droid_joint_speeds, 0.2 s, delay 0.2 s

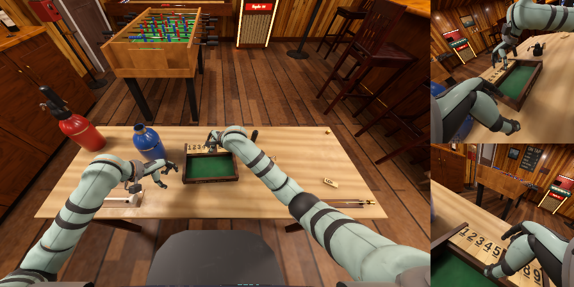R joints 38 12 -33 96 41 -82 77, 517 28 63, -3 42 -91, 100 8 0, 40, tips 13 3 104, 13 75 106, 5 36 60. L joints 5 37 -8 134 81 -90 46, 351 162 90, -18 -38 -91, -90 43 0, 37, tips 13 -5 104, 13 -73 105, 5 -37 62. Torso joints 244. Base. Head 0 46. Camera 137 1 581, 60 0 -80, 0 -100 0

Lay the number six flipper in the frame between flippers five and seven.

[0.12, 0.08, 0.24, 0.38, 0.49, -0.61, 0.13, 0.48, 0.000, 0.000, 0.000, 0.000, 0.000, 0.000, 0.000, 0.000, 0.000, 0.00, 0.00, 0.00, 0.00, 0.00, 0.00, 0.01, 0.54, 0.000, 0.000, 0.000, 0.000, 0.000, 0.000, 0.000, 0.000, 0.000, 0.000, 0.000, 0.000, 0.00, 0.00, 0.00]
